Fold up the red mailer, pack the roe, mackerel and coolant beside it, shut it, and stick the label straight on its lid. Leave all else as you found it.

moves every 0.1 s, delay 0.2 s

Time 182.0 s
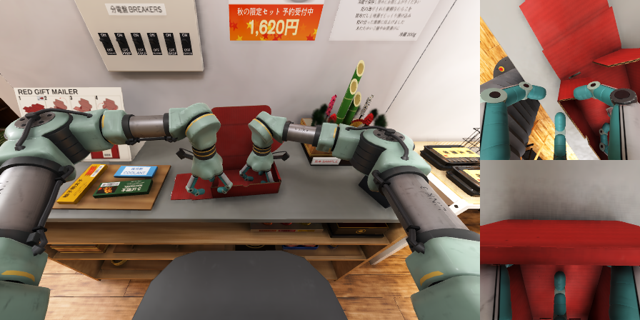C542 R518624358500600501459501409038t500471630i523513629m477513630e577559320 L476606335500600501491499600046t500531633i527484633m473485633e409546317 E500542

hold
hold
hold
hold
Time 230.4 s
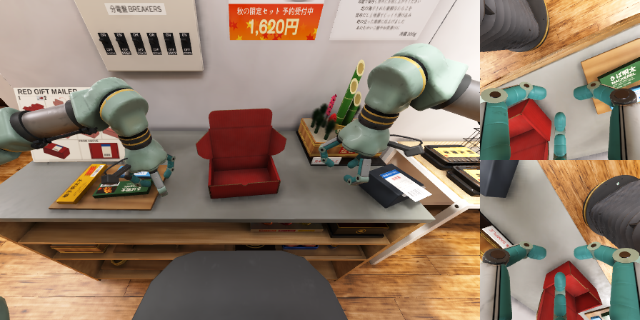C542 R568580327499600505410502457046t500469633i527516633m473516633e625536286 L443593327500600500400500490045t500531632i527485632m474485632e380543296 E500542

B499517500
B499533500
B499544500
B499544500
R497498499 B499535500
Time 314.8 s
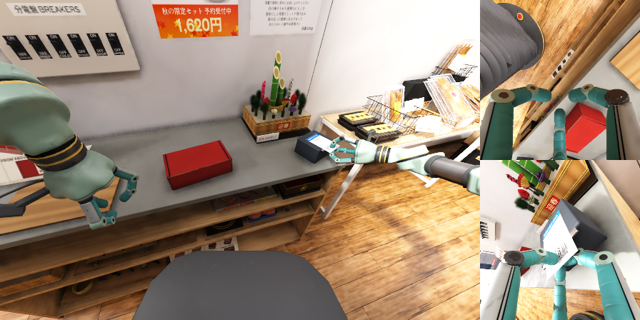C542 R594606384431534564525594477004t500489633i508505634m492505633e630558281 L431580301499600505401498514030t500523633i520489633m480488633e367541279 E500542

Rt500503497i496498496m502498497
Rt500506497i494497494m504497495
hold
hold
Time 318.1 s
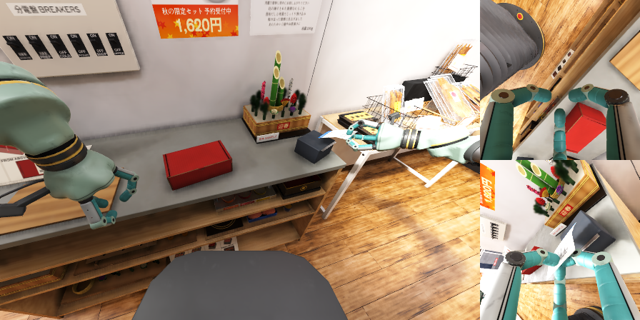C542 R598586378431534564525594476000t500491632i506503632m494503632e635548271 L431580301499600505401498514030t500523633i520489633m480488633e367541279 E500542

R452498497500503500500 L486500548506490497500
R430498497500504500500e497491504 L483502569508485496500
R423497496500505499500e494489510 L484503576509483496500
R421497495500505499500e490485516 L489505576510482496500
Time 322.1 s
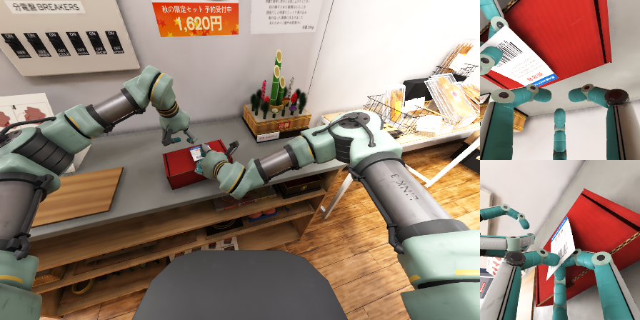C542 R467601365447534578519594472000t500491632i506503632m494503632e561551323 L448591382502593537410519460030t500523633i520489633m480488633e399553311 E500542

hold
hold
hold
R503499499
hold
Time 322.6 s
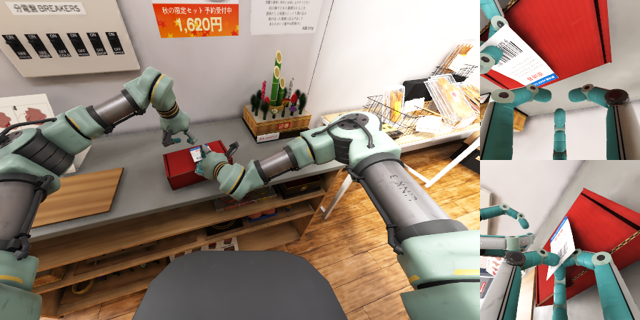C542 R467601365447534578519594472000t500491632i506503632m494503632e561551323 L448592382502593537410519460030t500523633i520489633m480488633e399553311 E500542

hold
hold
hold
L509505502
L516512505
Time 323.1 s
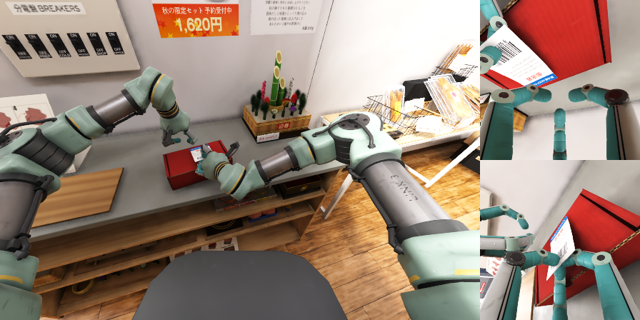C542 R467601365447534578519594472000t500491632i506503632m494503632e562551323 L448592382502593537410518460030t500523633i520489633m480488633e399553311 E500542

R501498499500500500500 L523519508
L525521509
L526521509
L525520508
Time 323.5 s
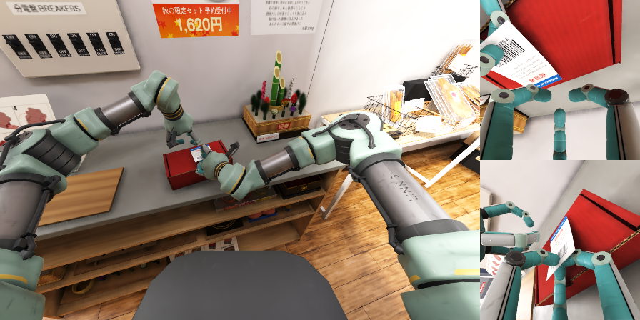C542 R467601365447534578519594472000t500491632i506503632m494503632e562551323 L452595383502593537410518460030t500523633i520489633m480488633e402555313 E500542

L518517506
L511514503
L504510500
L501507499
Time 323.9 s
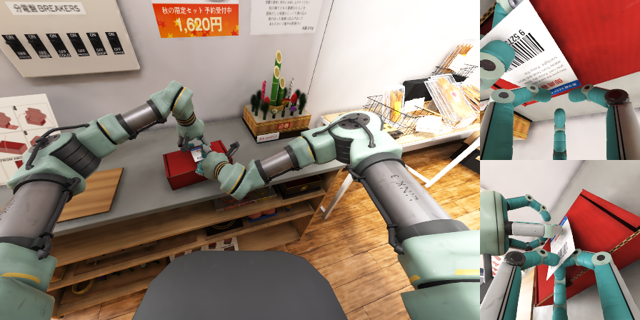C542 R467601365447534578519594472000t500491632i506503632m494503632e562551322 L459602386502593537410518460030t500523633i520489633m480488633e408559315 E500542

hold
hold
R501499499
L501501499
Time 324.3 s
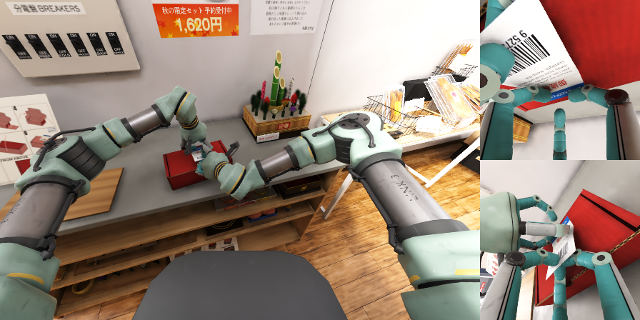C542 R467601365447534578519594472000t500491632i506504632m494503632e562551323 L460604386502593537410519460029t500522632i519488632m480488633e409561316 E500542

Lt500501501
hold
Rt500502499i497498498m502499498 Li501500501
Rt500501500i499500500m501500500 Lt500502501
Rt500498500i501501500m499501500
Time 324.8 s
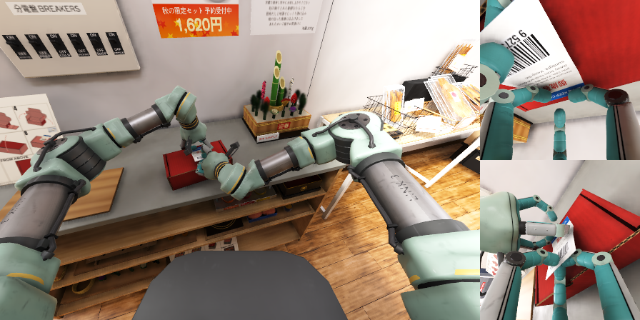C542 R467601365447534578519594472000t500491632i506504632m494503632e562551323 L460604386502593537410519460029t500522632i519488632m480488633e409561316 E500542

Rt500497500i503501500m498501500
Rt500496500i504502500m496502500 Li502500501
Rt500492500i509505500m493504500
Rt500492500i513507500m491505500
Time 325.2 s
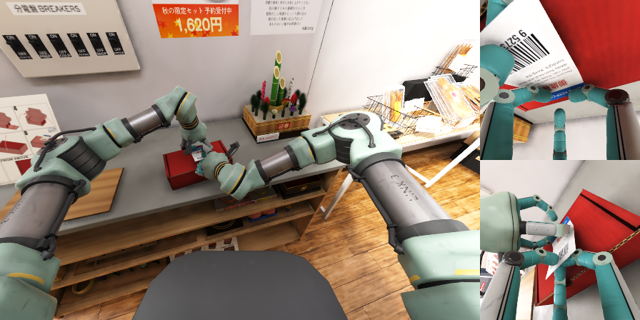C542 R467601365447534578519594472004t500488633i507504632m491505632e562551323 L460604387502593537410519460029t500523632i519489632m480488633e409561316 E500542

Ri514507500 Lt500502502
Ri512507501m493505501
Ri508506501
Rm496504501
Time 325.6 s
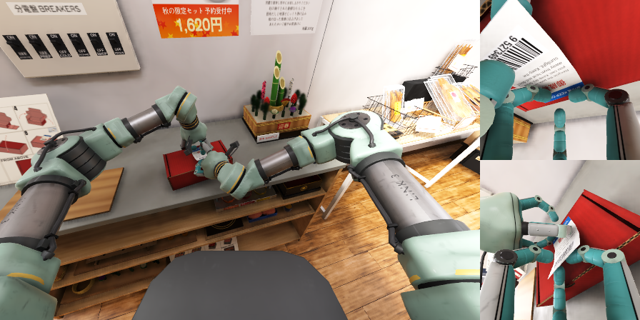C542 R467601366447534578519594472022t500480633i518508631m485508632e562550323 L460604387502593537410519460030t500523632i520489633m480488633e409561316 E500542

hold
R502503497i502504502m497504502
R504503493i500504502 Li501499500
R506503488m498504502
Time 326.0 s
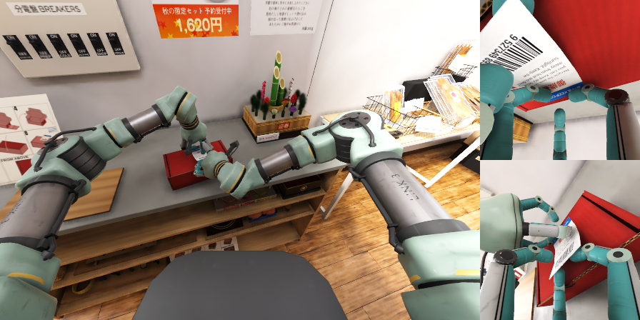C542 R467600366447534578519594472027t500480633i522511632m482509632e562550323 L460604387502593537410518460030t500523632i520489633m480488633e409561316 E500542

R508503483i498503501
R510502477
R513501472i497504501m500503501
R515498467i497505501m502499500 L500502499t500502502
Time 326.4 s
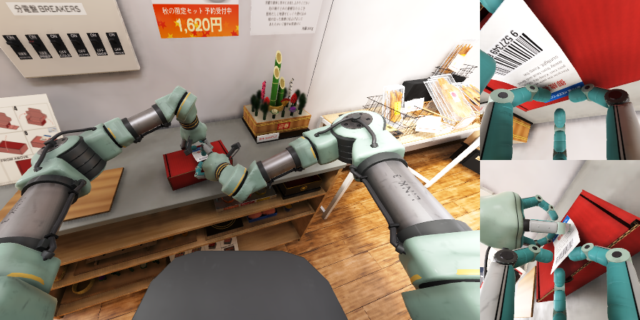C542 R469600363447534578520594472028t500480633i521509633m481512633e563550323 L460604387502593537410518460030t500523632i520488633m480488633e409561316 E500542

R518493462i498501500m502497499 L500503499
R524489466i499497499 L500500499
R534485479 L501494498
R544482496 L504490490t500502503
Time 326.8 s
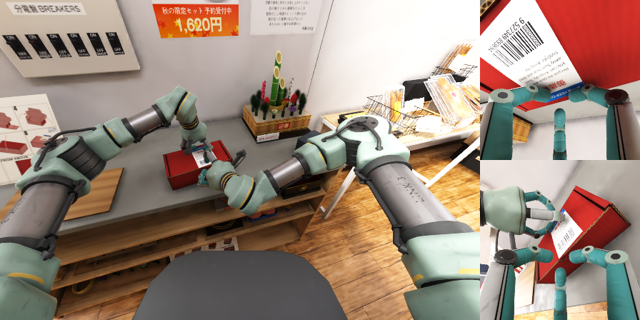C542 R474600351447534578519594472026t500480633i518513633m482511633e568553322 L460604387502593537410518460030t500523632i520488633m480488633e409561316 E500542

R552478511 L510489478i500501500
R554477517i499499500 L513493471t500499500i499501500
R551478519e554470478 L512501474t500498498
R540483516e541477481 L508508482
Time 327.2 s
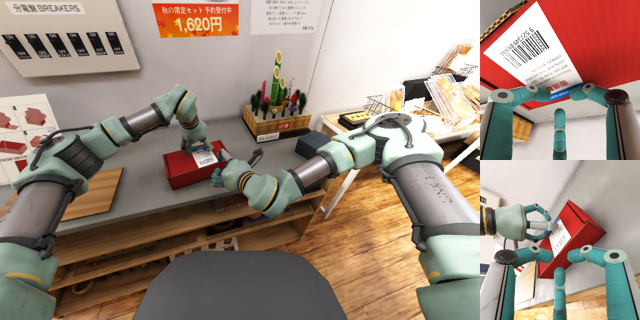C542 R488594352447534578519594472025t500480633i518511633m482510633e583547318 L462602382502593537410518460031t500525635i521488633m480488633e407559315 E500542

R525489510e525485487 L503511491
Re511494494 L501509497
hold
L500499499
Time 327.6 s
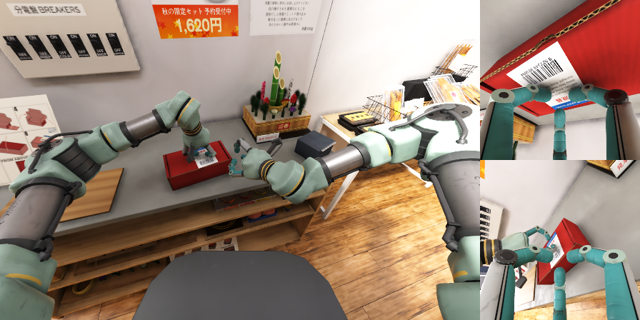C542 R498590356447534578519594472024t500480633i517510633m482510633e593541313 L464605378502593538410518460029t500522632i520489633m480488633e406561315 E500542

L501492498t500501501
L505489490
L511488477
L513493469
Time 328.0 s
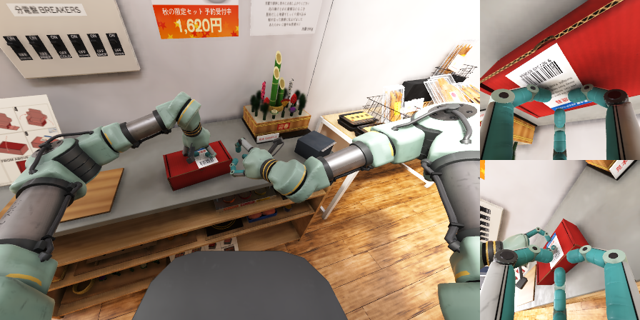C542 R499591356447534578519594472024t500480633i517510633m482510633e594541313 L464604377502593537410518460029t500523633i520489633m480488633e406561315 E500542

L511501472
L507507482
L504510491
L502509497
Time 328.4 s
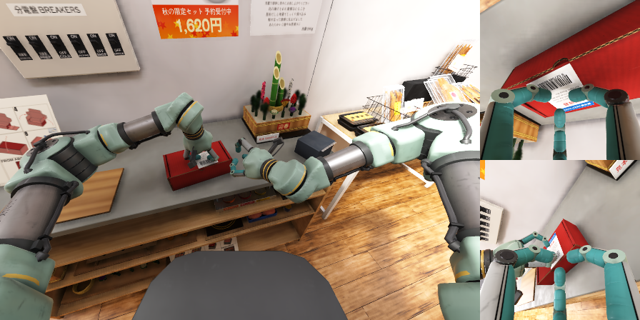C542 R499590356447534578519594472024t500480633i517510633m482510633e594541313 L467603370502593538410518460030t500523633i520489633m480488633e405560314 E500542

hold
R500499499 L501498498
L501491497
L502482496
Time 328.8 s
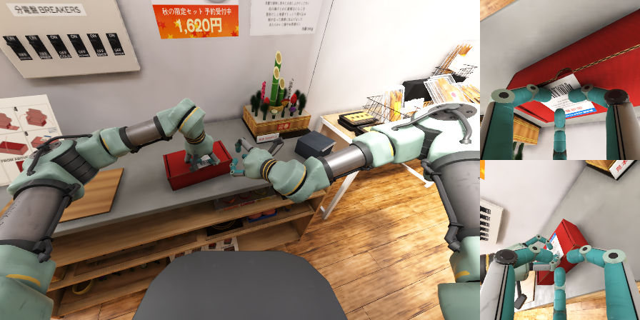C542 R499590356447534578519594472024t500480633i517510633m482510633e594541313 L468606369502593538410518460029t500522632i520489633m480488633e405562314 E500542

L502472496
L495465491
L483458485
L477462482
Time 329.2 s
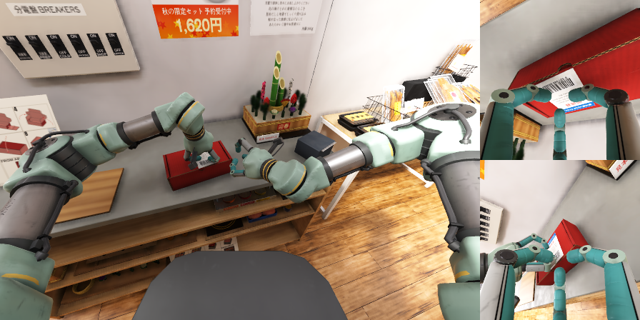C542 R499591356447534578519594472024t500480633i517510633m482510633e594542313 L468601368502593537410518460030t500523633i520489633m480488633e405560314 E500542

L481473486
hold
hold
hold
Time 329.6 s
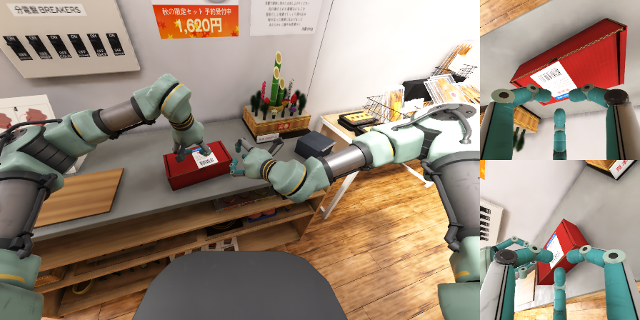C542 R499590356447534578519594472024t500480633i517510633m482510633e594542313 L462590363502593537410519460030t500523633i520489633m480488633e400552312 E500542

hold
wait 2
L499498499
R499499499
hold
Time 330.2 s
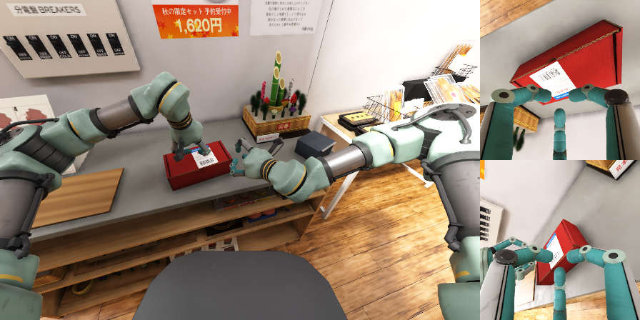C542 R499591356447534578519594472024t500480633i517510633m482510633e594542313 L462590363502593537410518460030t500523633i520489633m480488633e399552312 E500542

hold
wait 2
L508510503
L515522508
L523533512
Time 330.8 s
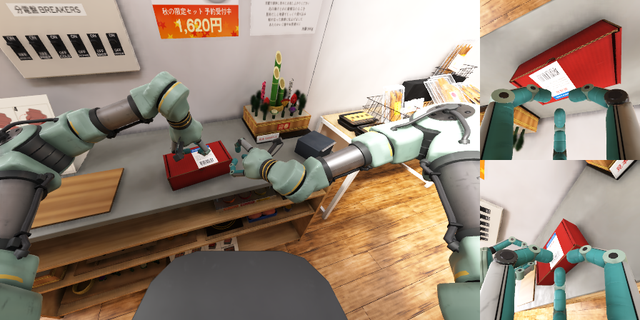C542 R498591356447534578519594472024t500480633i517510633m482510633e593542313 L462590364502593537410518460030t500523633i520489633m480488633e399552312 E500542

L524536513
L518531509
L510523505
R500498498 L504515501
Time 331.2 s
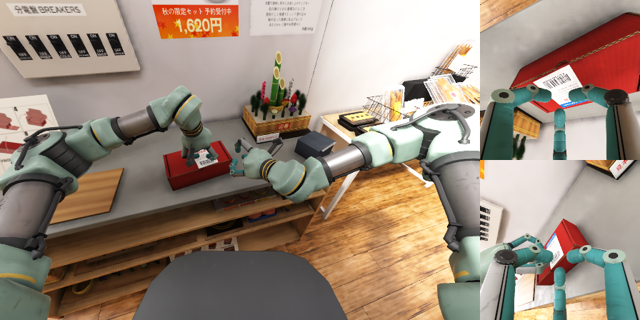C542 R498591356447534578519594472024t500480633i517510633m482510633e593542313 L468599367502593537410518460030t500523633i520489633m480488633e404557314 E500542

L501511499
L500508499
L500506499
L499503500
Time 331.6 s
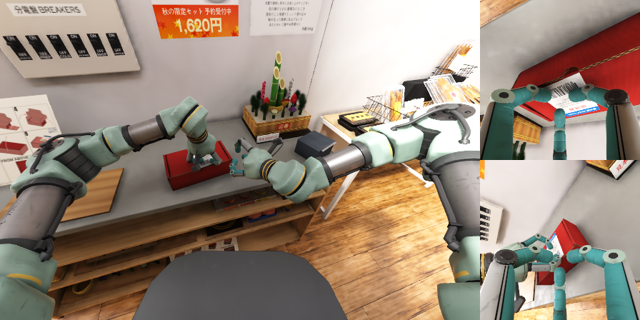C542 R498591356447534578519594472024t500480633i517510633m482510633e593542313 L470605368502593537410518460030t500523633i520489633m480488633e407561315 E500542

L499502501
L499501502
L499500503
L499496502
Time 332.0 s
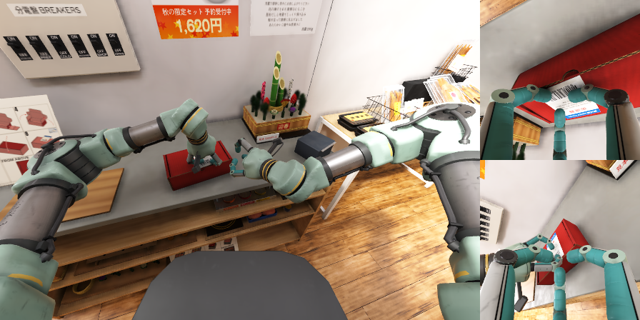C542 R498591356447534578519594472024t500480633i517510633m482510633e593542313 L470606368502593537410518460029t500522632i519489632m480488633e406562315 E500542

L499490501t500502501i501499500
L499481499
L500473498t500501500
L500477497
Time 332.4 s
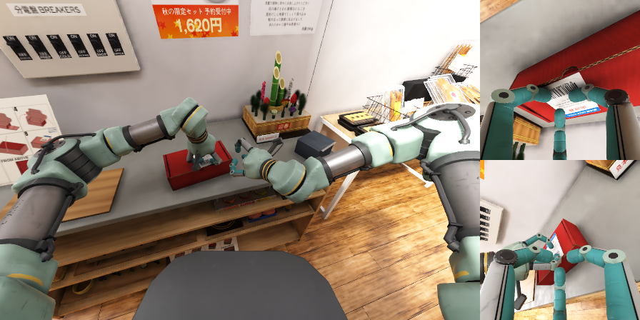C542 R499591356447534578519594472024t500480633i517510633m482510633e593542313 L469605369502593537410518460030t500523633i520489632m480488633e407562315 E500542

Lt500499500
L500494498
L500497499
hold
